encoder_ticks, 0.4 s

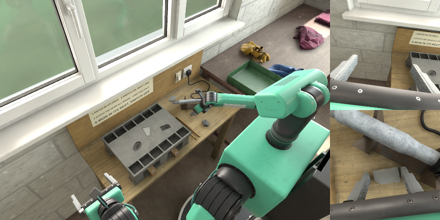R joints 23 47 -44 108 -148 72 44, 567 -291 18, 43 1 -90, 2 -100 0, 64. L joints -7 38 61 142 -113 91 0, 394 504 408, 90 0 -43, -3 -100 -7, 110. Torso joints 628. Base. Camera 27 542 1155, 46 -46 -76, -69 -72 3
2311,2584,1545,3279,362,2868,2549,64,1967,2483,2737,3667,764,3081,2044,110,628,0,0,2048

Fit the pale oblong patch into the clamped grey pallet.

2311,2585,1544,3278,364,2864,2544,50,1967,2483,2737,3667,763,3081,2044,110,628,0,0,2048
